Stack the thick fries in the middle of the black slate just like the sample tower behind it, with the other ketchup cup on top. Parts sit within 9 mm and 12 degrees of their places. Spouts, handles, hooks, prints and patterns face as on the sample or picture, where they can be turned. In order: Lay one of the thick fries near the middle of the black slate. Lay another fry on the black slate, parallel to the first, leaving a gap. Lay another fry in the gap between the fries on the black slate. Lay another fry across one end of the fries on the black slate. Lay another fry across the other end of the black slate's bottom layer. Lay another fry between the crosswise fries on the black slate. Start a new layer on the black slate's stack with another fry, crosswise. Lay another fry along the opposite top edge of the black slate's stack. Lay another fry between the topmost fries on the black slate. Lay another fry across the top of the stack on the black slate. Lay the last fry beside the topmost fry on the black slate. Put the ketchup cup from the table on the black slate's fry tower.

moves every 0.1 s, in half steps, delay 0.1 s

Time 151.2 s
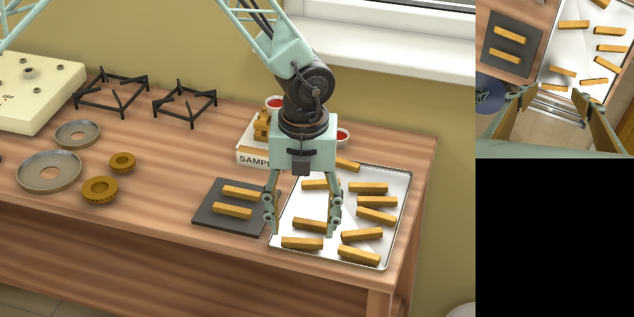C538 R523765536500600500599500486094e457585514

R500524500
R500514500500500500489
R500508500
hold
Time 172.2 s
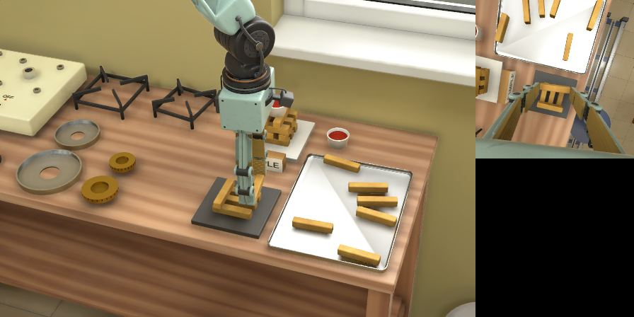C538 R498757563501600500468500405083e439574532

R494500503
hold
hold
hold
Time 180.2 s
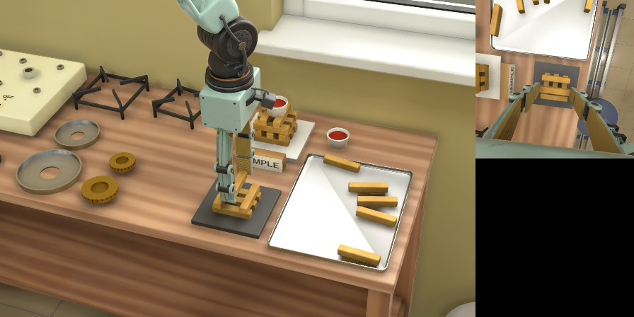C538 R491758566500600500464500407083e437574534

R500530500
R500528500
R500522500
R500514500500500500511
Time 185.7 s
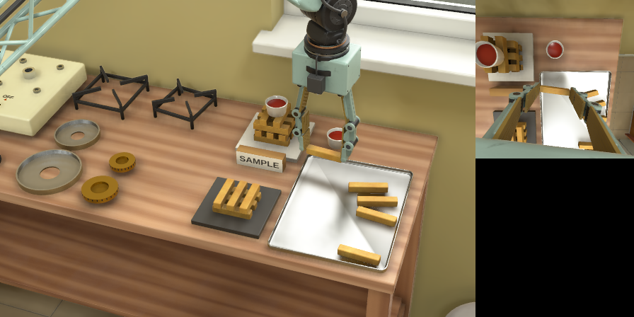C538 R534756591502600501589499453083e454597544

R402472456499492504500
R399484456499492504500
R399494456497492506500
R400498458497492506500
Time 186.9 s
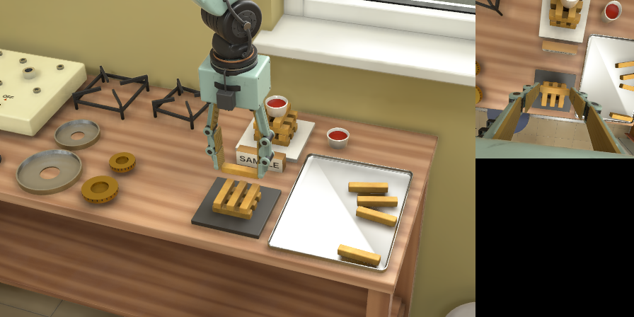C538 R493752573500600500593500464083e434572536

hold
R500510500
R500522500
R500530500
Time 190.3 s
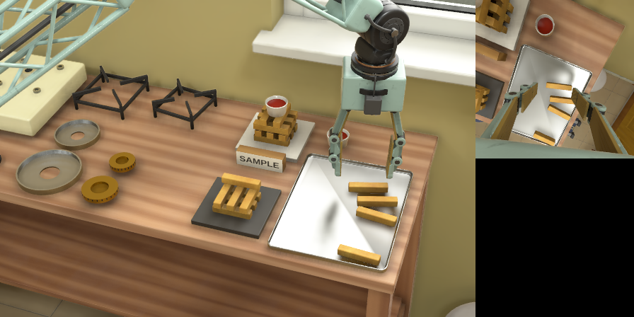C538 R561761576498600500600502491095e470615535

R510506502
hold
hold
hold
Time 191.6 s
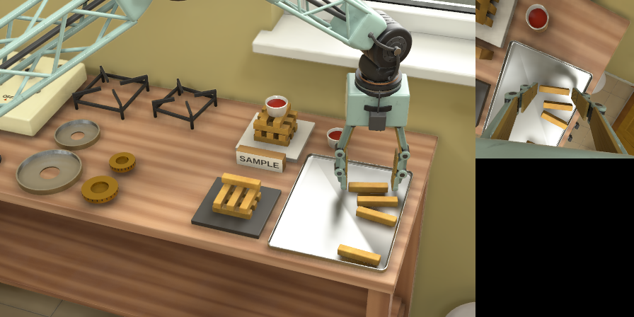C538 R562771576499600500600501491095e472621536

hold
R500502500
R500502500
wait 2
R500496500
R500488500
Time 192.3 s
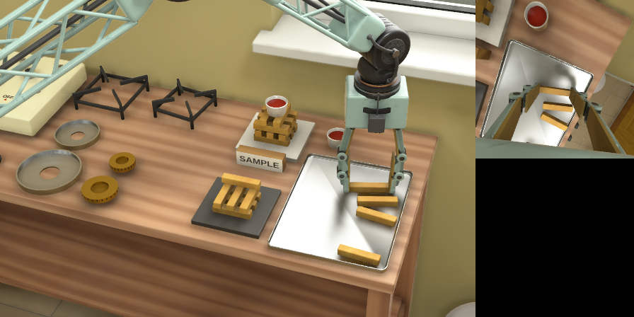C538 R562771576500600500600500491083e472620536

R496474499
R486464497
R462456492500504500500
R438454485500508500500
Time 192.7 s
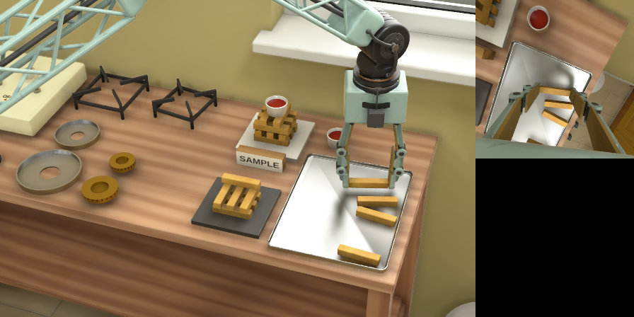C538 R560765576500600500600500491083e469613535

R414452480501510501500
R400454477500510503500
R391464474499512504500
R389472474499512504500
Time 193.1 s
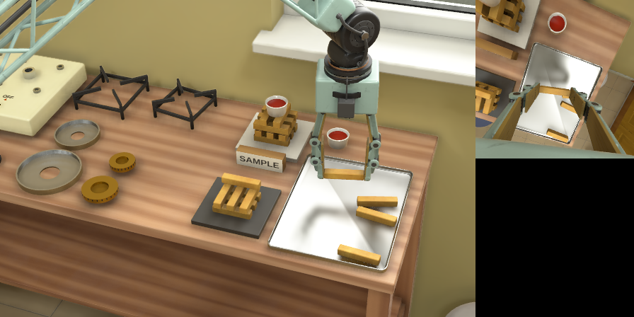C538 R542756572502600501599498484083e457594532

R389484474499512504500
R390492476497512506500
R390500476497512506500
R389502474497512506500
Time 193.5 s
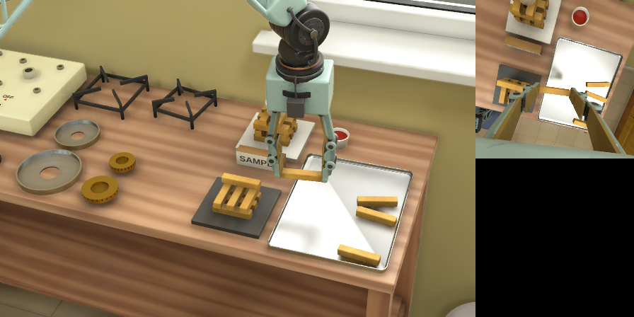C538 R519753567502600501597498475083e446580530

R389500474499512504500
R393500476500510506500
R407500479498510507500
R427500482497508506500
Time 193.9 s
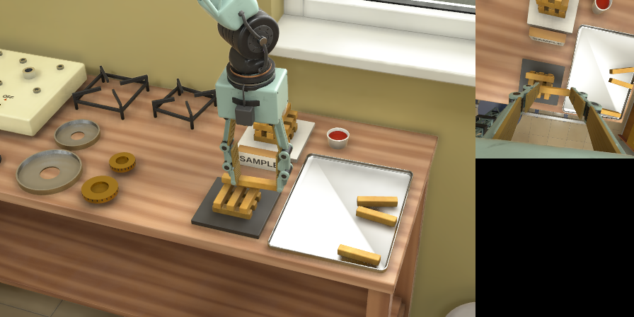C538 R497753561502600501595498467083e436571529

R453500489
R475500494499502504500
R490502498
hold
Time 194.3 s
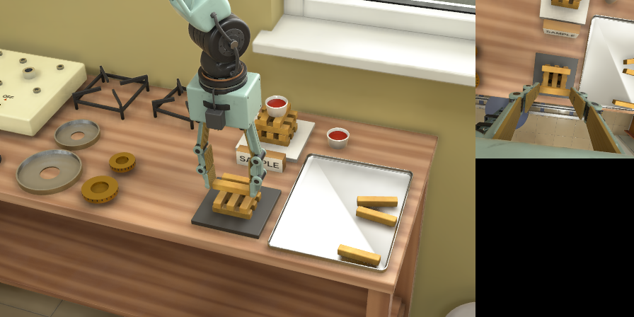C538 R488753559501600500593499464083e433568529

hold
hold
R501510501
R500520500
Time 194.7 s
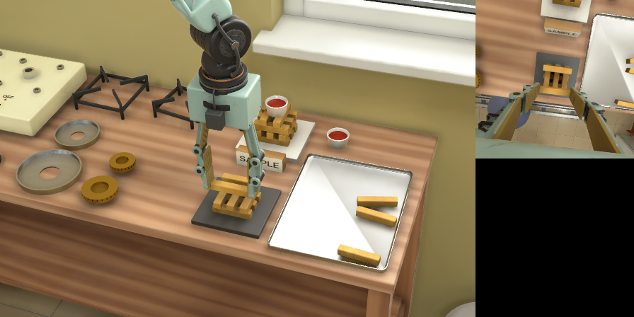C538 R488754559500600500593500464083e434569530

R500530500
R500528500
R500522500
R500514500500500500511
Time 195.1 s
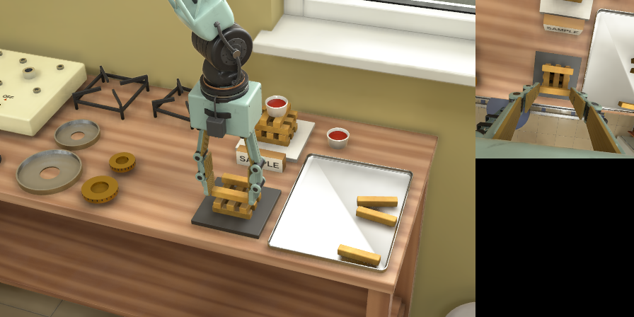C538 R488759559500600500593500464083e437573531

R500506500
hold
hold
hold
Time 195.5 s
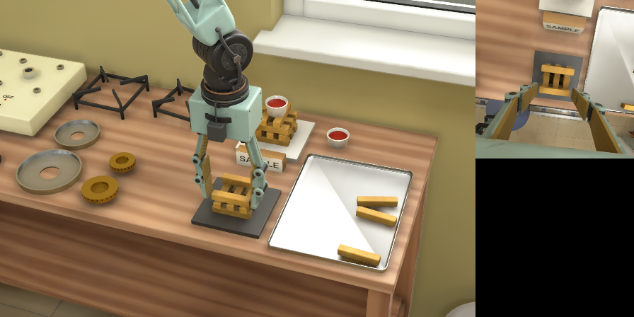C538 R488760559500600500593500464094e438573532

hold
R500494500
R500488500
R501478499
R504474499
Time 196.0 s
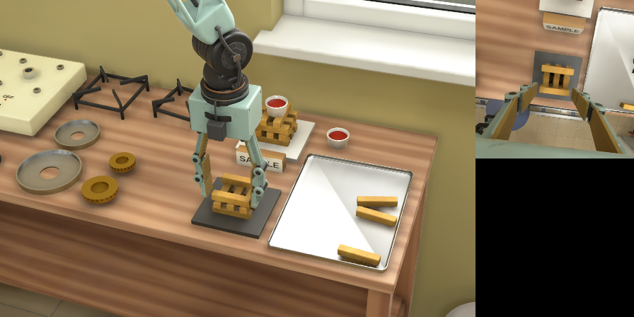C538 R488759559500600500593500464095e436572531

R516474490
R533478482500502500500
R557486470
R577494459500504500500
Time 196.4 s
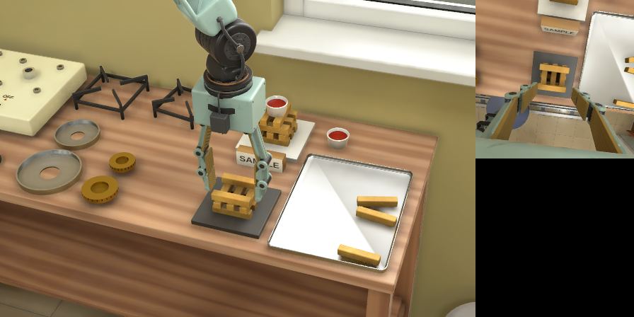C538 R493754557500600500593500464094e437570527

R593502449
R598504446500504500500
R600506445
R601510446500504497500
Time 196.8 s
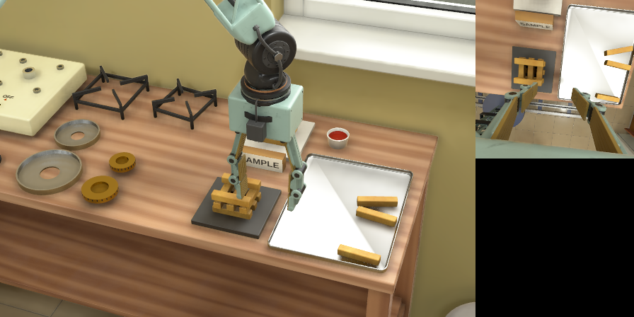C538 R512754547499600501592501461095e448576519

R601516443
R600518445499504496500
R598520446
R598522449499502496500
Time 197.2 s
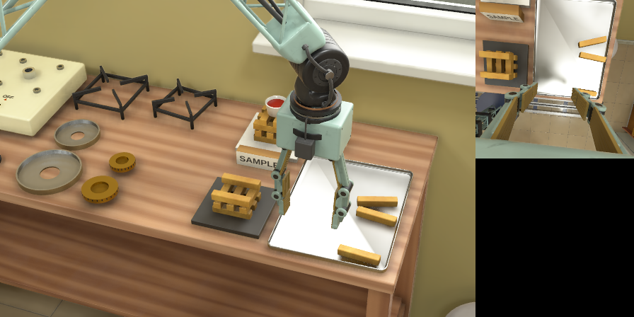C538 R532756535498600501591502459095e459586511

R587522455499502496500
R568520461
R543514478499502496500
R524510488
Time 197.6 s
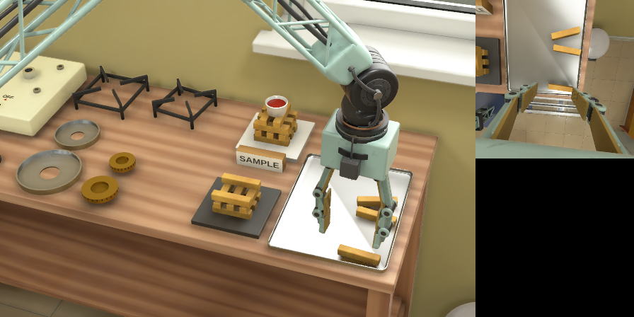C538 R548760527498600501591502458094e467595506

hold
R501502499499500496500
hold
hold
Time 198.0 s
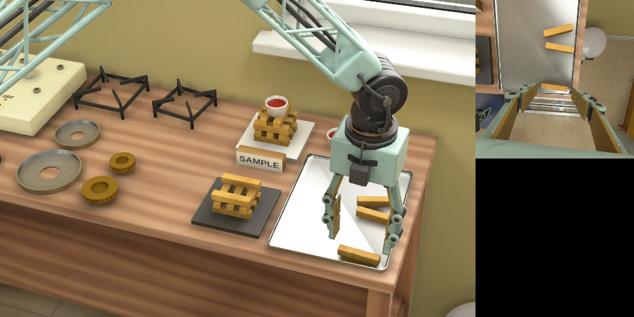C538 R550761526499600500591501458095e468595506

R499514501
R499526501
R500536500
R501534501
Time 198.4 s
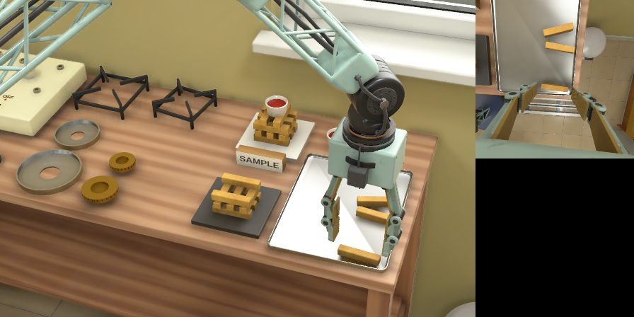C538 R550765526500600500591500458095e469598507

R500524500
R500516500500500500488
R500506500
R500504500
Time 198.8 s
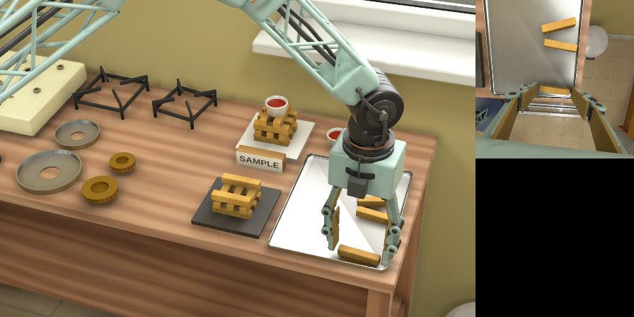C538 R550769526500600500591500458088e471600507

hold
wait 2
R500496500
R500488500
R500474500
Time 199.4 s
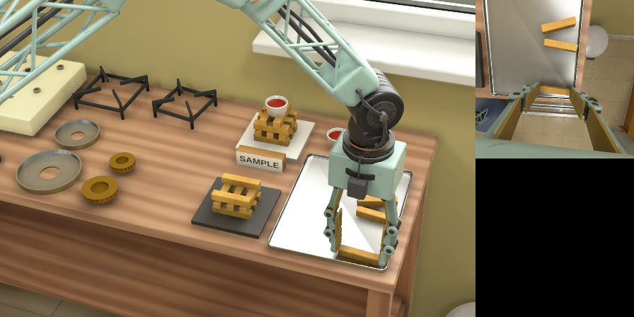C538 R550769526500600500591500458083e470600507

R497466503
R484458510
R469454522
R444452537500498500500
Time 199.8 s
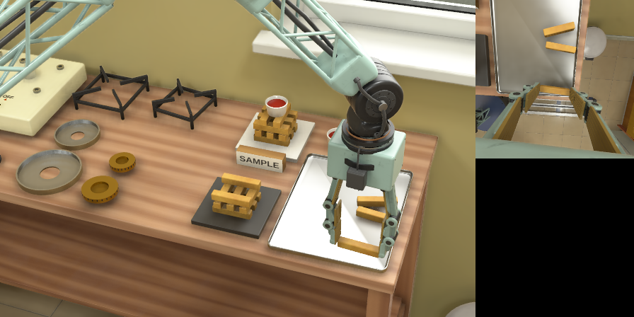C538 R548762527500600500591500458083e466593507

R429458550
R413464560499496501500
R409472564
R403484567500496503500
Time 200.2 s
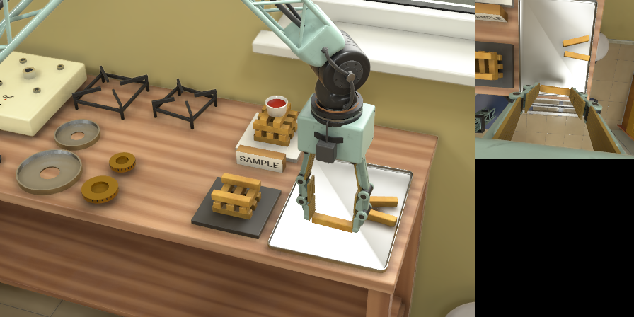C538 R533754538501600500591499459083e454581514

R403494567
R404498565501496504500
R404500565501496504500
R404500565501496504500
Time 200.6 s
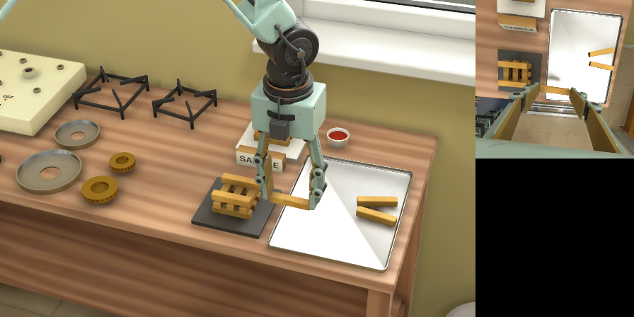C538 R513752551502600500592498462083e443574523

R406502564
R420500555500498503500
R434500544500498503500
R459500529501498504500
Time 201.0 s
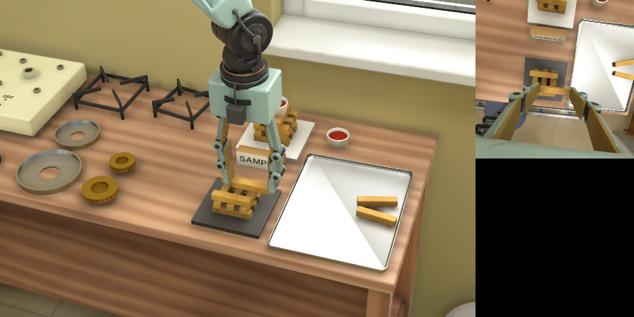C538 R495752563502600499593498463083e434570532

R479500515
R493500504
hold
hold
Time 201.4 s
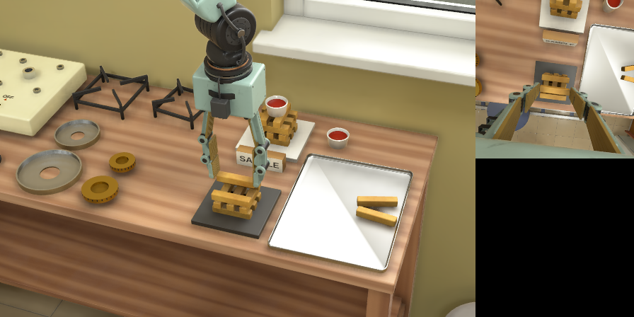C538 R491752566501600500593499464083e433570533

hold
R500510500
R500520500
R500530500
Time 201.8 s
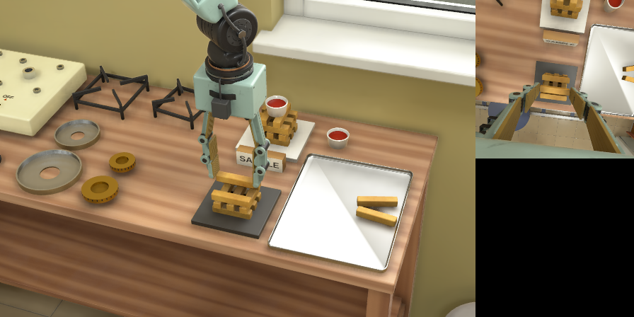C538 R491753566500600500593500464083e435571533

R500530500
R500524500
R500514500500500500511
R500504500
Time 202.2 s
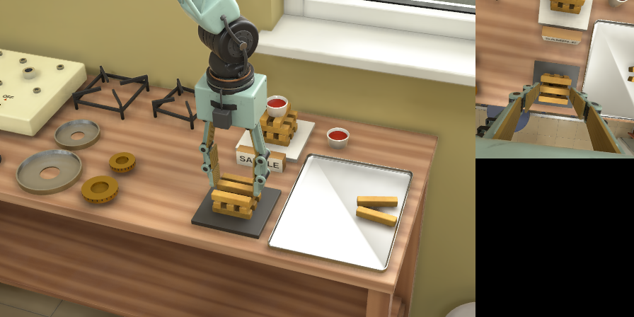C538 R491759566500600500593500464083e437574535

hold
hold
hold
hold
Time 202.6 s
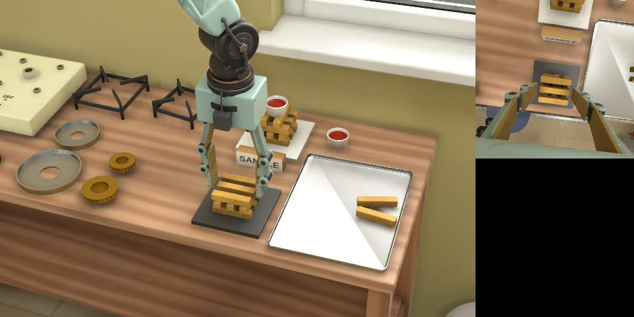C538 R491759566500600500593500464094e437574535

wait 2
R500494500
R500488500
R506480500
R516476499500498500500
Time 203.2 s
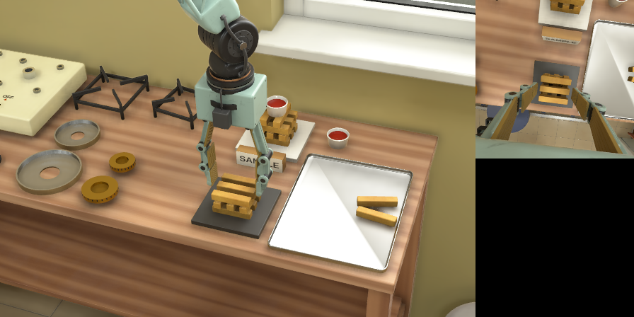C538 R491757566500600500593500464095e436573534

R538474499500494500500
R562478498500492500500
R586488497500490500500
R600496497500490500500
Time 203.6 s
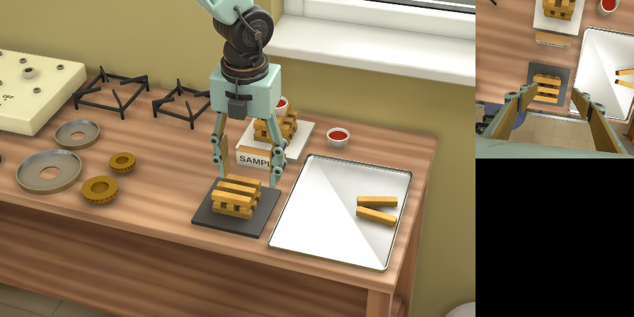C538 R503752566500600500595500469095e440575531

R609500497500488500500
R612506497500488497500
R612510497500488497500
R612516497501488496500
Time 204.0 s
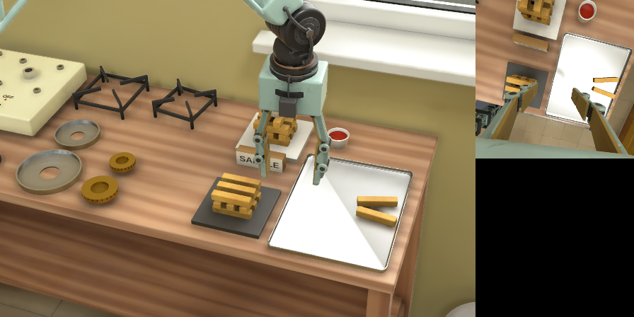C538 R525753565498600500597502477094e451585530

R612520497501486496500
R610524496500486494500
R610524499500488494500
R608526499500488494500
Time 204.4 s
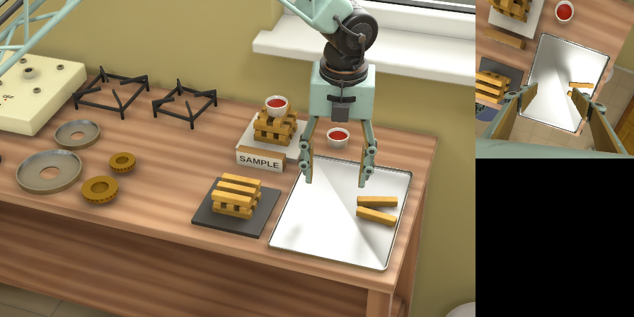C538 R548757565498600499599502486095e464600529

R595524497501490496500
R576522498503492494500
R548516501502494493500
R525508500
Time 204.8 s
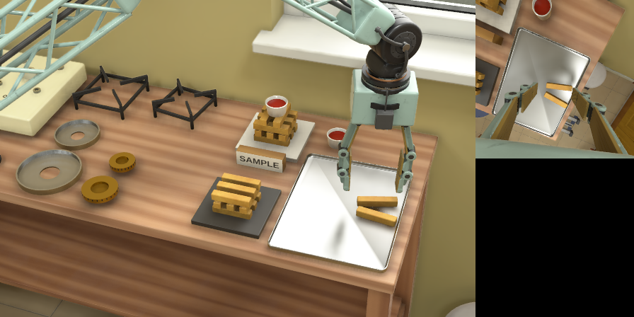C538 R564761564498600500600502492095e472614528

R510506502
R503502500
hold
hold
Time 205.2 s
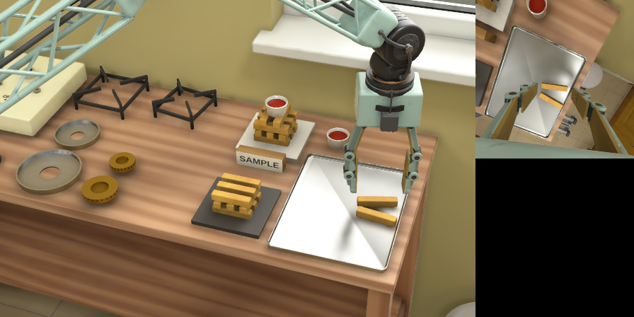C538 R565761564500600500600500493094e472614528

hold
hold
R500512500
R500526500
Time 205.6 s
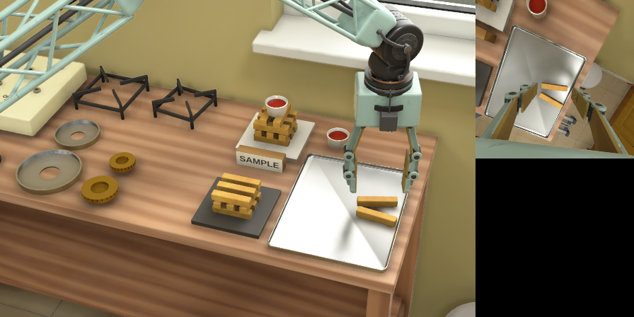C538 R565762564500600500600500493095e472614528

R500536500
R501534501
R501524501
R500516500500500500488
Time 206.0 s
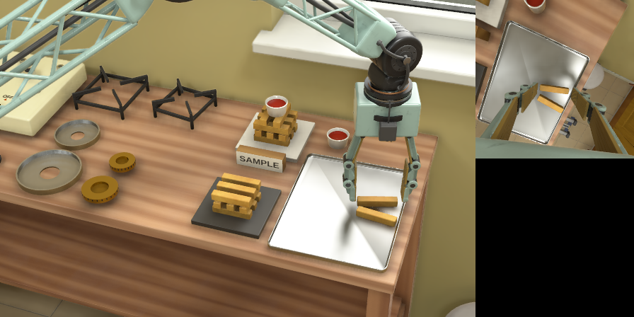C538 R565769565500600500600500493094e474618529

R499508499
hold
hold
R500502500
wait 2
R500496500
R500488500
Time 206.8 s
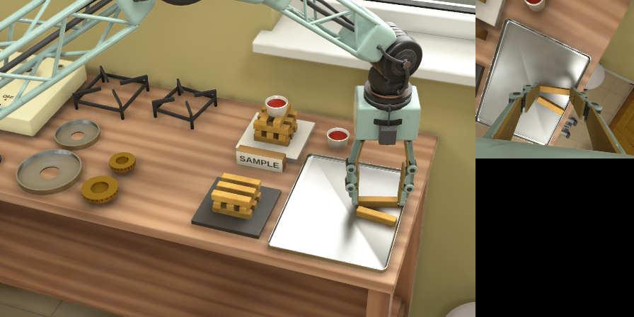C538 R565769564500600500600500493083e474618529

R494474500500504500500
R486464500500510500500
R466454502500524500500
R445448503500538500500
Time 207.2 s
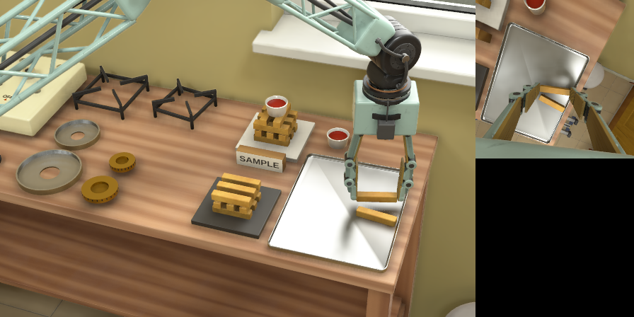C538 R563764564500600500599500488083e471612529

R422446503500552500500
R409448504499562501500
R401452504500568503500
R400460506499568504500
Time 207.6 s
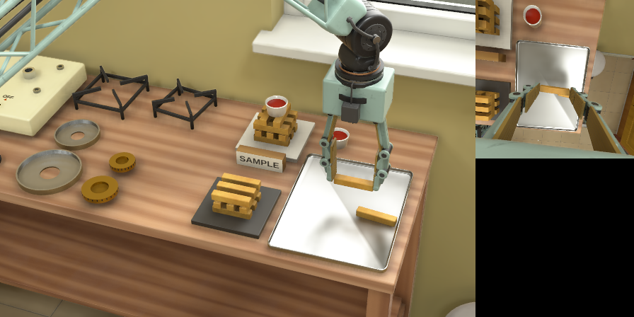C538 R547753565502600500587499451083e459593528

R398470504500568506500
R400482506500568506500
R400492503500570506500
R398496504499570504500
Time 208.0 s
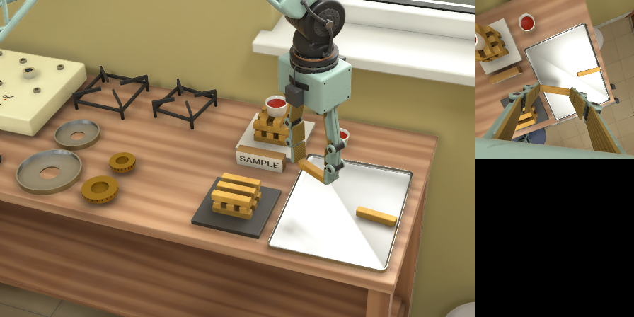C538 R526748566502600501553500415083e447580529

R400500506499568504500
R398500504500568506500
R400500503500568506500
R402500503500566506500
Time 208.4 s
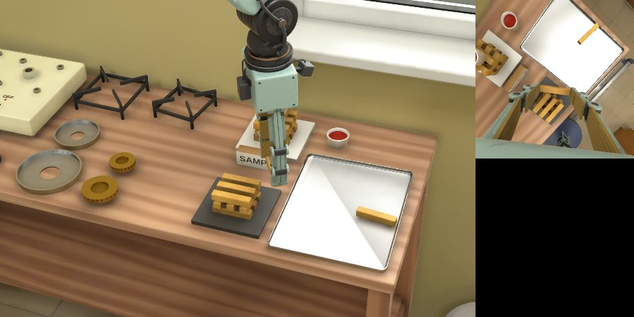C538 R505748567502600500506500400083e436571531

R415500504500558503500
R432500505500546503500
R455500502499530504500
R479500501500516506500
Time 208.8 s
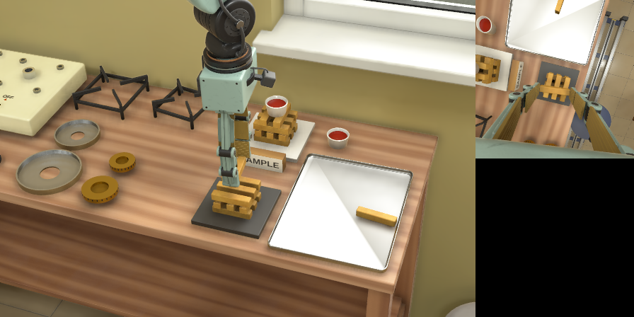C538 R489748568502600500468501405083e429566532

R494502500
R499500499
hold
hold
